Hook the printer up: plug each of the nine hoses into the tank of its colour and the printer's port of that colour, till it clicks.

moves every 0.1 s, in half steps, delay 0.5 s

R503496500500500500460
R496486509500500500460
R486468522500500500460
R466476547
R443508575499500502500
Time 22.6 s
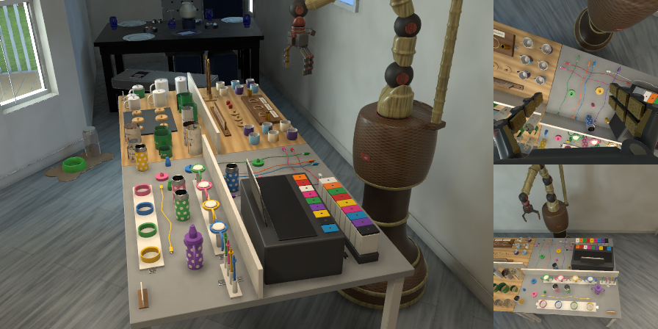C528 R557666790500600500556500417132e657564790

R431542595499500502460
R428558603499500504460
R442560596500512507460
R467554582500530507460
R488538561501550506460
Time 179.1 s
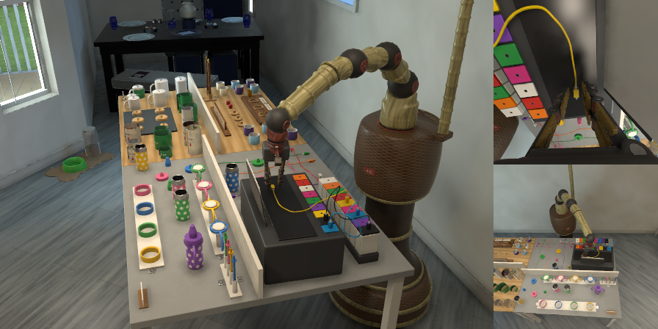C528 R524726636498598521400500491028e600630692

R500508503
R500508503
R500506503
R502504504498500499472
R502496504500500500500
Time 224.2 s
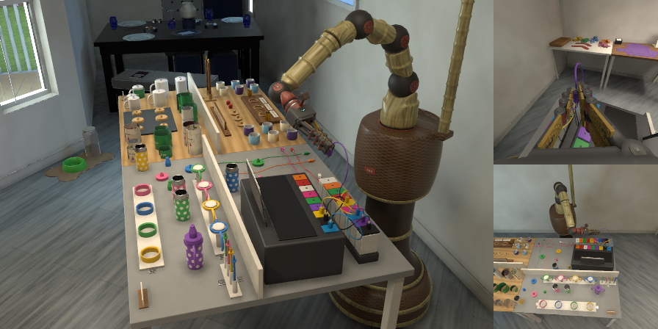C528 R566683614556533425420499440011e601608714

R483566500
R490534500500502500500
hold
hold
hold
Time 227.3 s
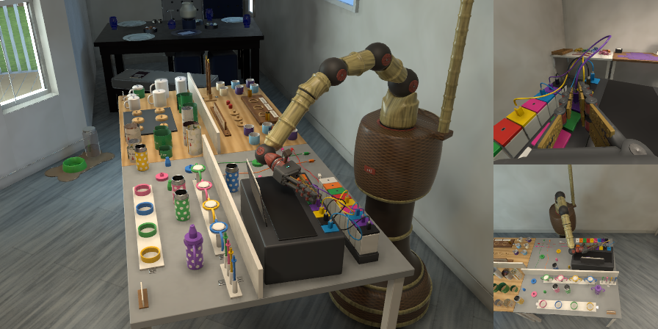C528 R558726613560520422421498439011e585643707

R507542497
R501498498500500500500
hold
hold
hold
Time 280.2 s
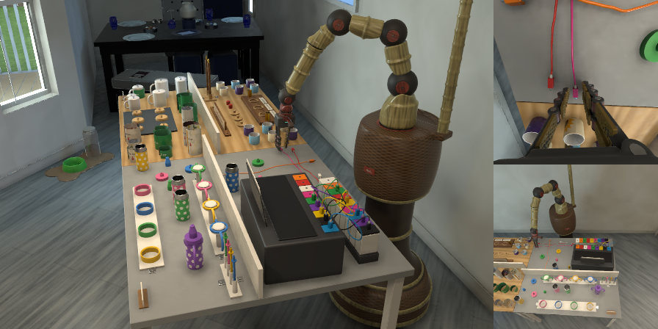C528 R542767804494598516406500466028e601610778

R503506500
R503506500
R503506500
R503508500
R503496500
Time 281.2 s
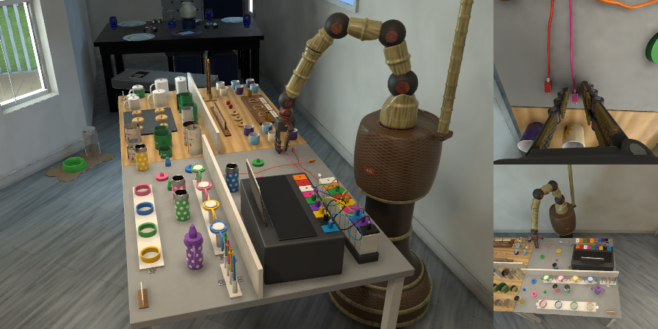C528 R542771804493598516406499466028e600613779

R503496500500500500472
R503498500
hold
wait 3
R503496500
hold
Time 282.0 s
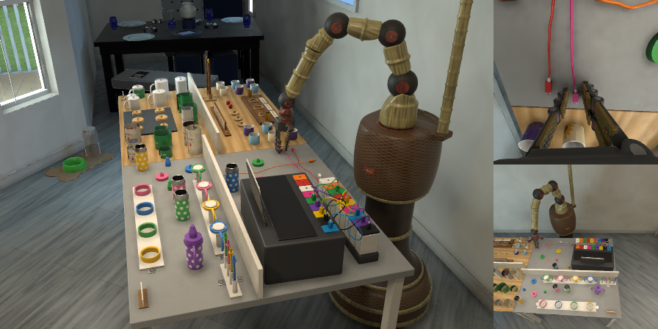C528 R542771804494598516406499466028e600613778

hold
R503496500
hold
hold
hold
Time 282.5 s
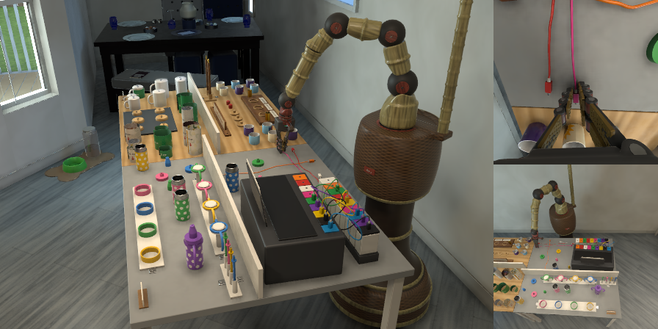C528 R542771804494598516406500466012e600613778

hold
hold
R503498500
hold
hold
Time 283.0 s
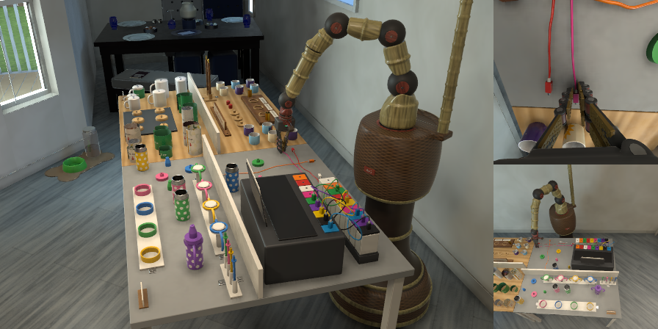C528 R542771804494598516406500466011e600613778

hold
hold
hold
R503494500
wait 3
R503486500
R504470498
R505446489500498500500
R510426475500494500500
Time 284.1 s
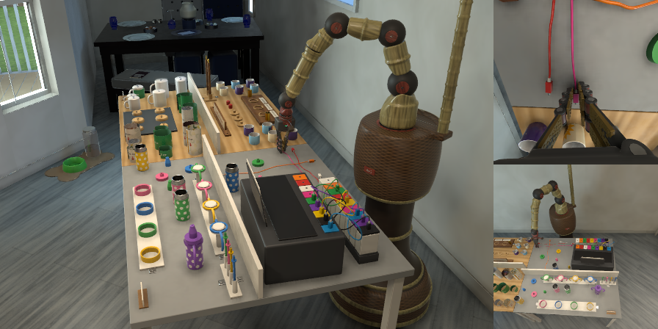C528 R542771804494598516406500466011e600613778

R516404457500486500500
R518388444501476498500
R521382434500462497500
R521390434498454496500
R515430456497468498500
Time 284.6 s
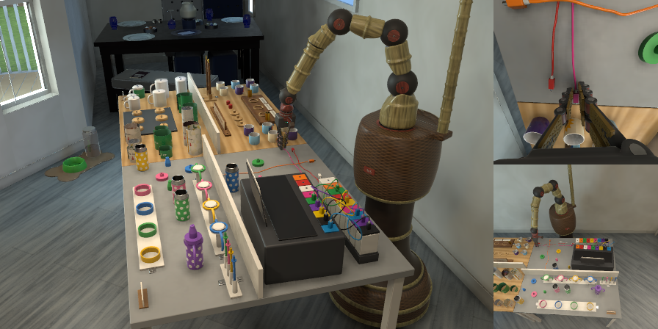C528 R543762802493598516407499464011e605606776

R506472485498486499500
R503498500
hold
hold
hold
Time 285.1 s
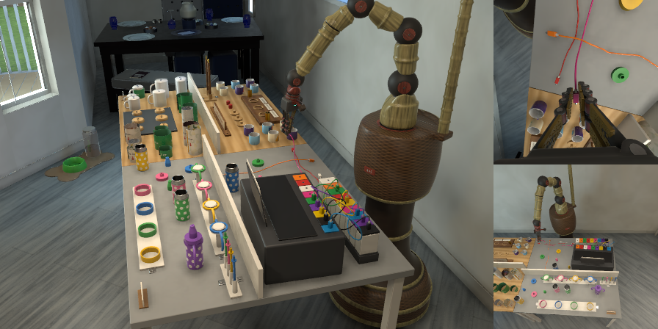C528 R548736787489598514420500440011e622588767

R503448482497470498500
R502400467494442495500
R496368465493424493500
R493370473492420487500
R482368480491420481500
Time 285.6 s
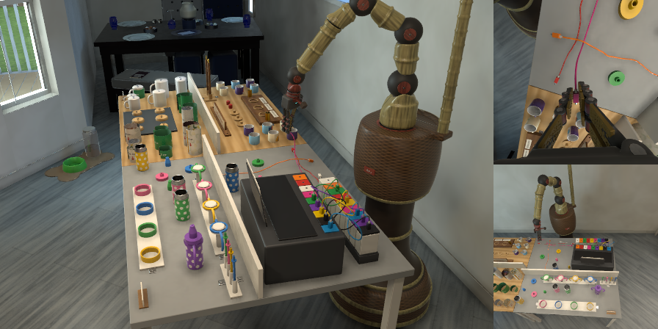C528 R548736787490599513422500437011e622588767

R476366482492420477500
R476364482496422475500
R480360480500422473500
R486358478504424471500
R490356476508424469500
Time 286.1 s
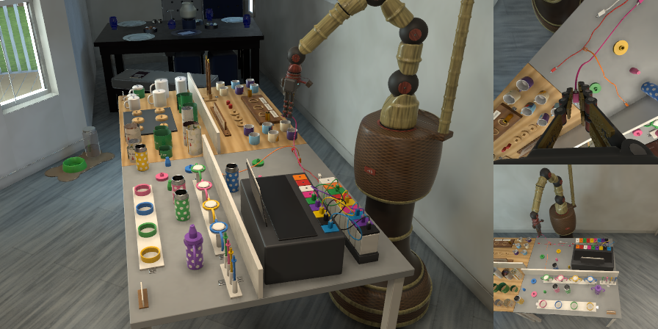C528 R546708780493600502471500404011e634576764

R499358474511424471500
R506362475514424473500
R512364477519424477500
R518366476521426478500
R520376472523426482500
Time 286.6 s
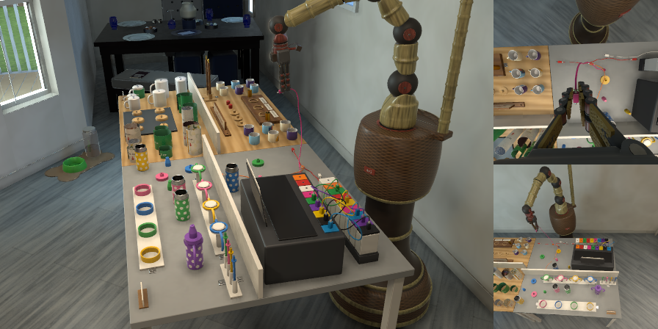C528 R541670774517598508544500410011e631573762

R524390468523426485500
R524404460525424489500
R525416456526424494500
R526428454526424499500
R527436453524426500500
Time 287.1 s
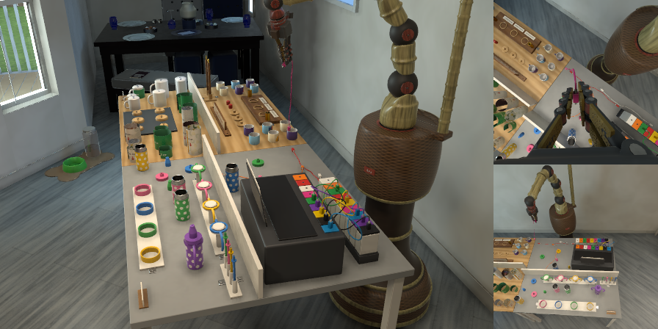C528 R543640768520592534587500450011e634569755

R525446452523426502500
R522454449521424505500
R520464448520422510500
R519472447518422513500
R516480445515422516500
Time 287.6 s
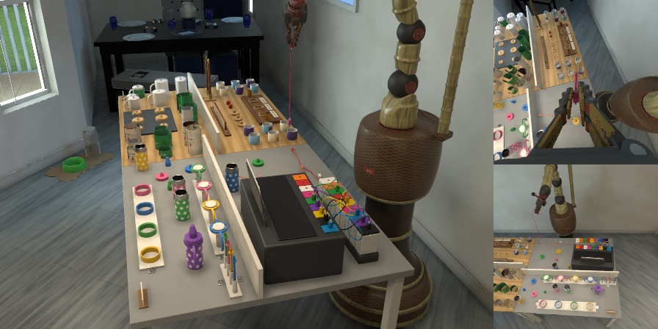C528 R550619756487579560598500522011e654564752

R510488438514424518500
R503498428512428521500
R496508418511432523500
R488516405508440523500
R483522394506448526500
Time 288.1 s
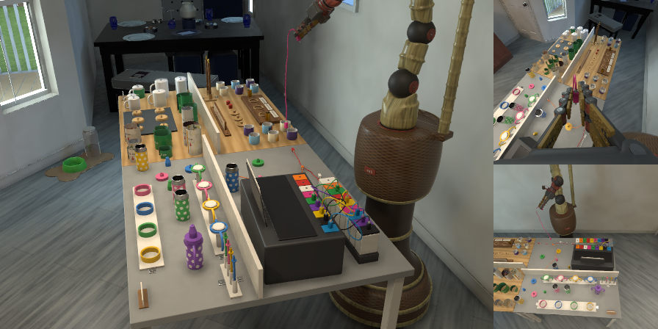C528 R555612741440564548562499579011e681564764

R480526381503458530500
R479526373500466530500
R476526366500470527500
R474526365498474526500
R475524371496476522500
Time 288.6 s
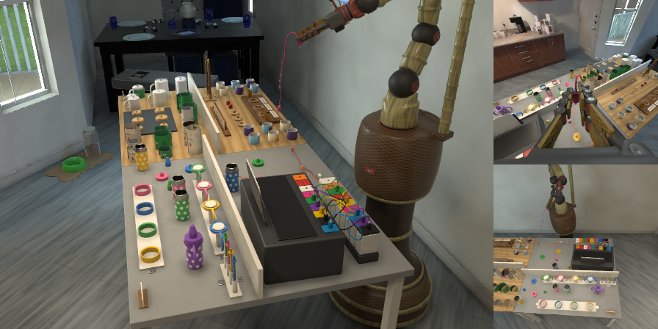C528 R553615718411544514514498599011e692568776

R476520376497478518500
R478516390496482512500
R479514400496484509500
R480512411496486505500
R482510423498490503500
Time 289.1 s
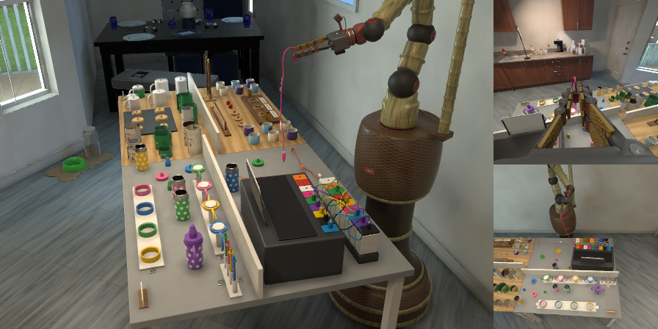C528 R547622683403523492491498600011e678569766

R483508435497492500500
R484506447497492500500
R486504458
R491504469498496499500
R495502479500496500500
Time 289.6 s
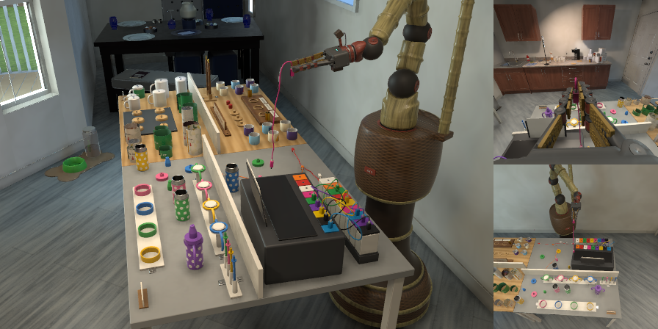C528 R543625660403518481481498598011e666571751

R498498489
R500496497
hold
hold
R499498504
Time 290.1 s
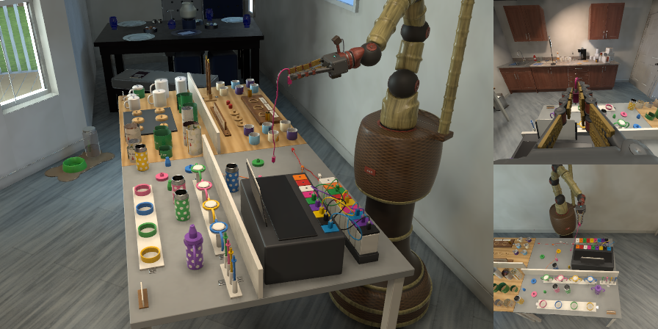C528 R541627648404518477476499597011e661572744

hold
R498498506
R499498509
R499498509
hold
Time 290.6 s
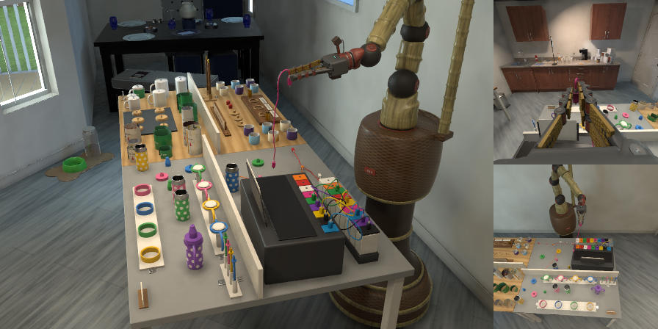C528 R540627648404517476475499597011e661572743

hold
hold
hold
hold
hold
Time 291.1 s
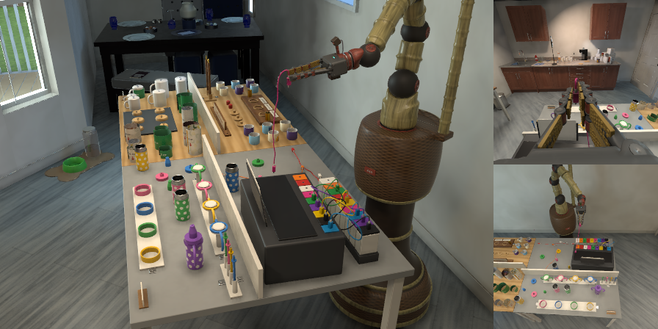C528 R540628648404517476475499597011e661572744

hold
hold
R500506503
R500518503
R500520503
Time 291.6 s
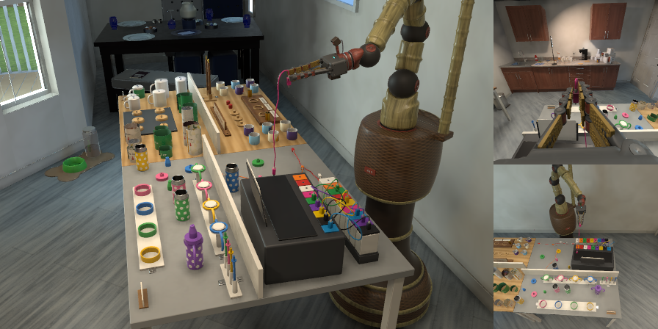C528 R540628648404517476476499597011e661572744

R501512506
R501506506
R501506506
R500506503
R500506503
